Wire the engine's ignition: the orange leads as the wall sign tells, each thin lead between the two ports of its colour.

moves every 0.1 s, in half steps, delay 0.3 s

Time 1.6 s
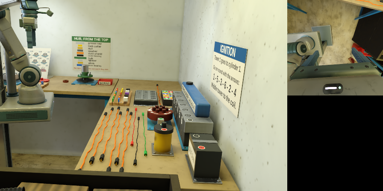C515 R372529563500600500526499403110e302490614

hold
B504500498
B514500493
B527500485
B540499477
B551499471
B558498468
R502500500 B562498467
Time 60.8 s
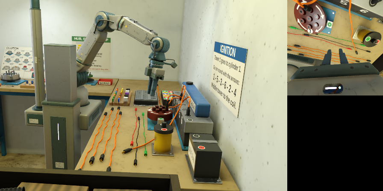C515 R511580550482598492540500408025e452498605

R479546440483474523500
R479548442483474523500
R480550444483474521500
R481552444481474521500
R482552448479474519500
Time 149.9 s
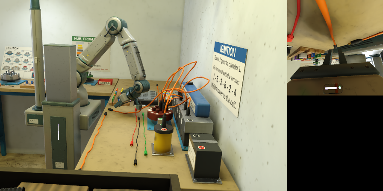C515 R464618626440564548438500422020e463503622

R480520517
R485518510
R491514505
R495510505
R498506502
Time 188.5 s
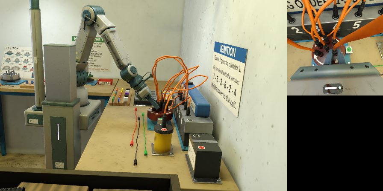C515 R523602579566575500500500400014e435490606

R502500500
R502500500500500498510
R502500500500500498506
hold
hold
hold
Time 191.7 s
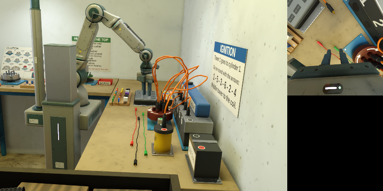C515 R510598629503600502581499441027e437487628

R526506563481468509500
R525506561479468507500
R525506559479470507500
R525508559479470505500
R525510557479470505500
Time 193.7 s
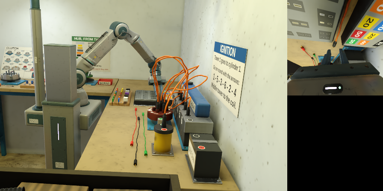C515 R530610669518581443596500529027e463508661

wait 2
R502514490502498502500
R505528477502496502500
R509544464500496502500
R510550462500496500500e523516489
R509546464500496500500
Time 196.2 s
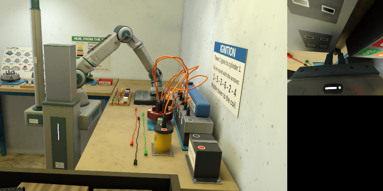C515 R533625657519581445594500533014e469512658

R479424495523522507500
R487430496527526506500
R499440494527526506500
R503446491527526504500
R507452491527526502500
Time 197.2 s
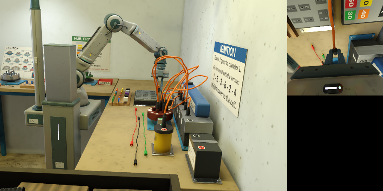C515 R529595654499598479600500494014e455497638

R512470484525526494500
R512472486525526494500
R510474484525526492500
R508474483525526490500
R505476481525526488500
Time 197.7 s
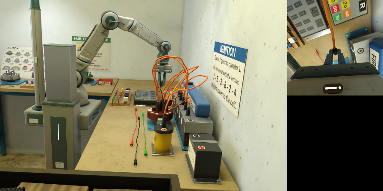C515 R532586650501600504596500470014e451493629

R505480479524526486500
R505482477524526486500
R503482477522526485500
R503486479522526485500
R501490478522526485500
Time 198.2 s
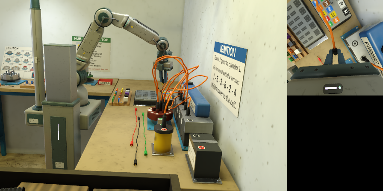C515 R534580645514596524586500448014e443489623

R505492477522526483500
R507494479519526481500
R509498480517526479500
R515502482517526479500
R524508486517526477500
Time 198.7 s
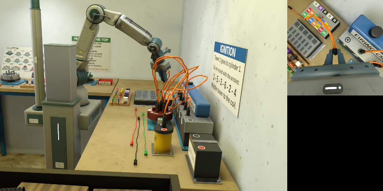C515 R535577639536586537570501429014e434486620

R533514491515526478500
R544522499513526478500e520516459
R554526506513524478500e534528430
R550524507510518484500e537532426
R538518508507512491500e534526455
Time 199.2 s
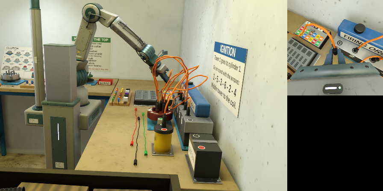C515 R541579635561571536552500414014e434487615

R534514513505508491500e535514501
R532514513503506491500e534506535
R532512511501506494500
R519504505501504496500
R506500501
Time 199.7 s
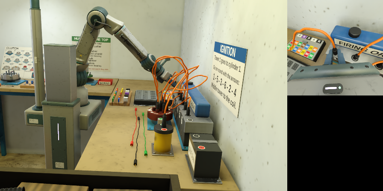C515 R552585637573561532540501408014e444493608

hold
hold
hold
hold
hold
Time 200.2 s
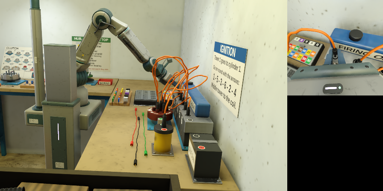C515 R556586639575559531538501407014e446493611

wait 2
R498506502
R498512502
R498512502
R498510500
R500510500
R500512502
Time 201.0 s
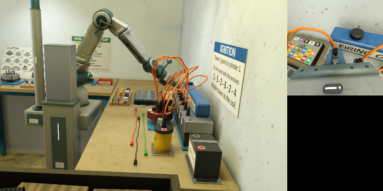C515 R556588639575559531538501408014e447493612

R500512500
R502514500
hold
hold
R502510500
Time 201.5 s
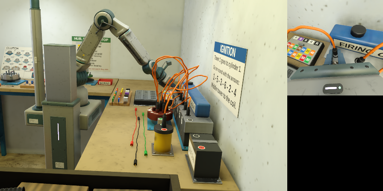C515 R555590639575558531538501408014e449494613

hold
R502512500
R502516500
R502522500
R502530500
R502534500e520508515
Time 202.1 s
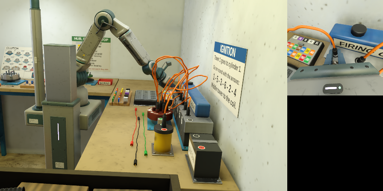C515 R555591639575558531538501408014e449494613

R502534500e518508513
Re513506506
hold
hold
R502512502
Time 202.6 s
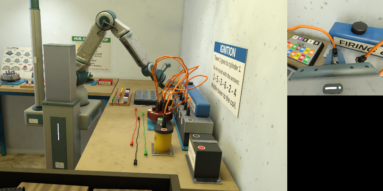C515 R555592639576556532538500408014e451495616

R502500500
R502498500
R502498500498502502500
hold
hold
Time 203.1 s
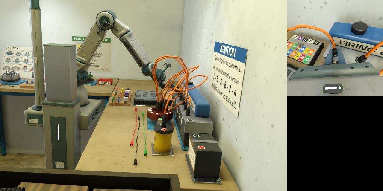C515 R555592639575559531538501408014e450494615

R502498500500500500510
R500498500500500500506
hold
hold
hold
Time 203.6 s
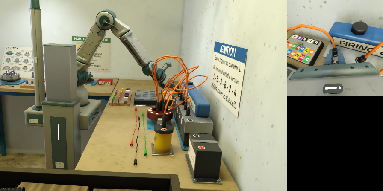C515 R555592639575559531538501407024e450494616

hold
R496496499
R489492496
R481484493e476490491
R472480490
R462482490497502509500
R459488494494504517500
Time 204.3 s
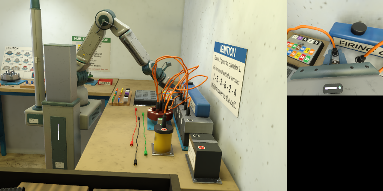C515 R554591638575559531538500407020e447493615

R467492499492504517500
R480496503494504513500
R487496508496504513500
R485496510496504513500e490492526
R485496508496506513500
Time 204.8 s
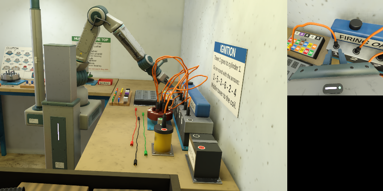C515 R545587637569567526535500406020e438489614

R485496508496506513500
R484496517496508515500
R483496521497510519500
R483494523495510519500
R482496531493512523500e497500545
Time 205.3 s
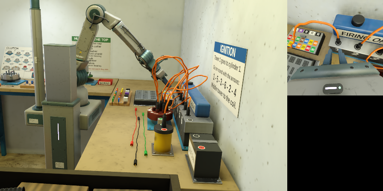C515 R541586639562576521531500405020e435486626

R482498543492518529500e505504546
R485498551493522531500e513508549
R488498556495522531500e520512550
R489500558497522531500e527516546
R491502562497524531500
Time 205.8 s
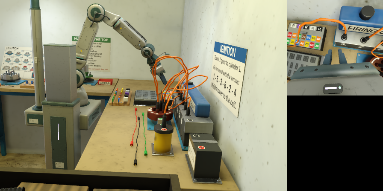C515 R537584648546588510519501402020e435486639

R494504566499524531500
R496504565501524530500
R496506567502524528500
R496506569502526528500
R497508571504526526500
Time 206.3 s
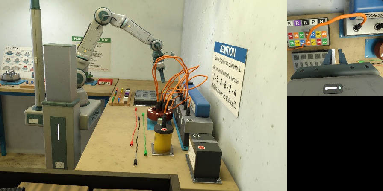C515 R534585665520598500498500400020e444492651

R498510569506528525500
R498512569508528523500
R499514571508530523500
R499514571509530521500
R498516569509530519500
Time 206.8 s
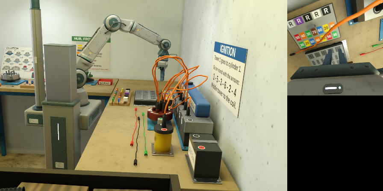C515 R534587683495600501473500404020e456502661

R498516567511532519500
R498518569511532519500
R500520567513532516500
R500522567512532514500
R500522565512534512500
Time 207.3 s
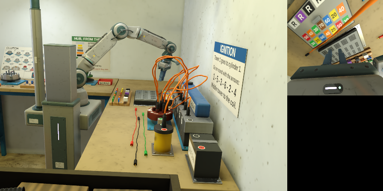C515 R533591702479597513447500415020e465513668

R502522564514534512500
R501524563514534510500
R501526561514534510500
R499526561515534508500
R501526559515534508500
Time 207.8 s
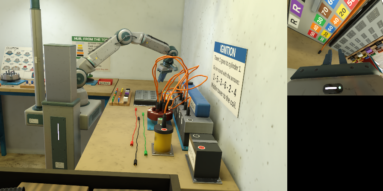C515 R533597720473591531423500436020e469520671

R500528557515534508500
R500530557515534506500
R500530553517532506500
R499528547517530504500
R499526536515526504500
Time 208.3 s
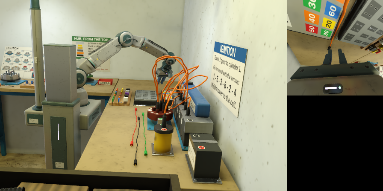C515 R533605736479584551407499463020e470523674

R500522528514522502500
R501518520512516500500
R500514512508512501500
R499508506504508501500
hold
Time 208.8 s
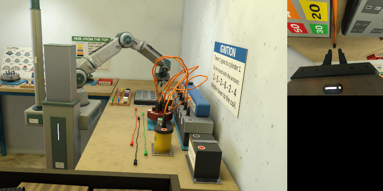C515 R533612746491575566401500486020e470523674

hold
hold
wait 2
R498508512
R496520525502504500500
R494532539502506500500
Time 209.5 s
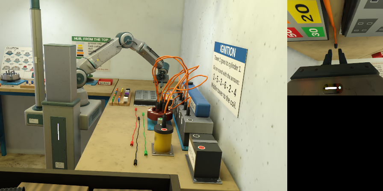C515 R533613747493573568400499491020e470523673

R493536546500506500500
R492530544500504500500
R493526533500504498500
R497520521
R498520516
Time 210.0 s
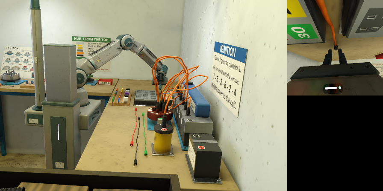C515 R532620756496573569400499494020e471529679

R500516512
R501510506
R500504502
hold
hold
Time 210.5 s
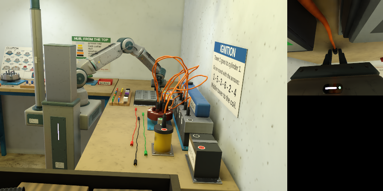C515 R531625761497573569400500496020e471532681

R500502500500500500479
hold
hold
hold
hold
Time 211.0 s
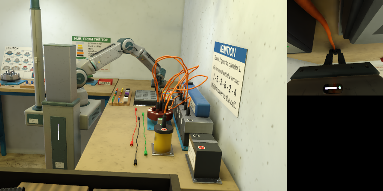C515 R531625761497573569400500496014e471532681

hold
R500482498498494500500
R497462492498486500500
R495440479498476500500
R490430463498468500500
R488430447494464499500
R482440436491464497500
R481446426491464497500
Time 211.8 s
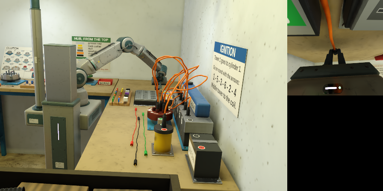C515 R530616758488574567401500483014e471528679

R479454416489464496500
R478460410487464494500
R478464404487464494500
R477468398487464492500
R476470396486466490500
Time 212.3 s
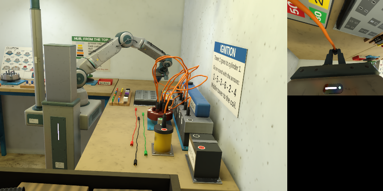C515 R526601739471579554412501452014e468519671

R474472393484466488500
R473476391484468486500
R476478392486470486500
R475480390487472484500
R475482390487474482500
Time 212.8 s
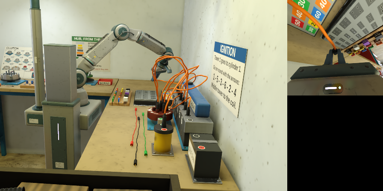C515 R519593712465588533431500427014e461507663

R475482390487474482500
R476482392487476480500
R476484392487478478500
R476484392489480477500
R478484394489482477500
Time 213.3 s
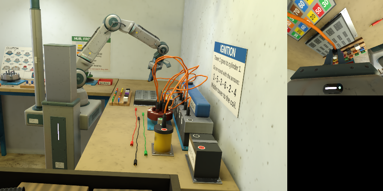C515 R513588683474595515452501413014e448495653

R480484394490484475500
R478484396490486473500
R478484396490486471500
R482486393490488471500
R484488393492488471500
